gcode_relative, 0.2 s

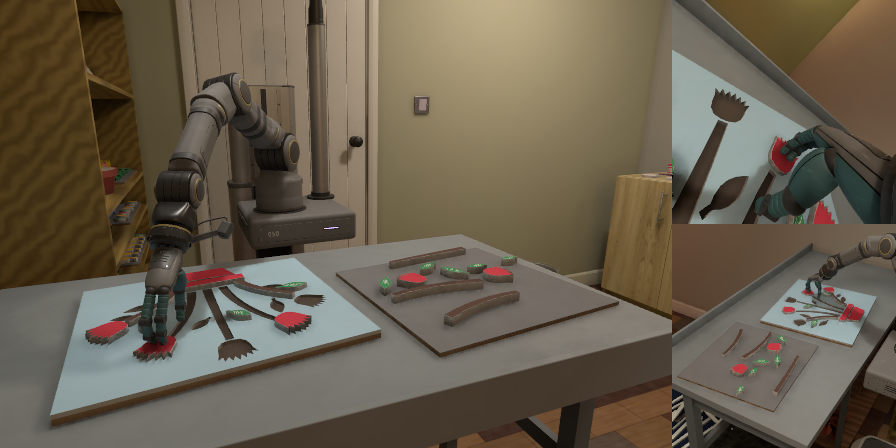R 585 -281 33, 1 -1 -100, 92 -39 1, 58, tips 12 4 104, 17 75 105, 3 75 105. Base. Camera 1211 -233 329, -92 32 -24, 33 94 -2

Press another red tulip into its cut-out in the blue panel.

G91 G1 X1.0 Y-0.3 Z12.7 A0.0 B0.0 C0.0 S57.7
